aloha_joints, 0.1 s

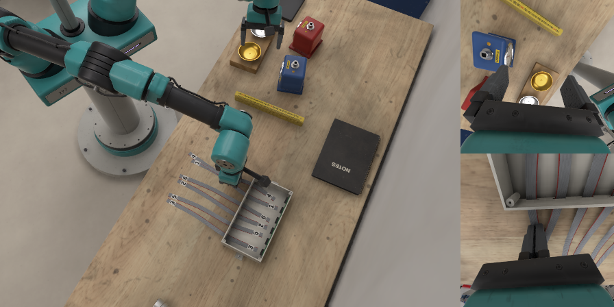R joints -25 77 40 -19 68 0, 806 83 17, 6 4 -100, 53 -85 0, 1. L joints 7 18 107 -7 42 -50, 564 379 172, 22 -23 -95, -72 -70 1, 94. Camera 1109 -176 1144, -30 24 -92, 63 78 0
[0.119, 0.312, 1.863, -0.119, 0.739, -0.878, 1.00, -0.435, 1.340, 0.705, -0.328, 1.191, 0.002, 0.02]

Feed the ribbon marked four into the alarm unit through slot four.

[0.120, 0.312, 1.863, -0.118, 0.740, -0.879, 1.00, -0.432, 1.393, 0.584, -0.319, 1.237, -0.047, 0.05]
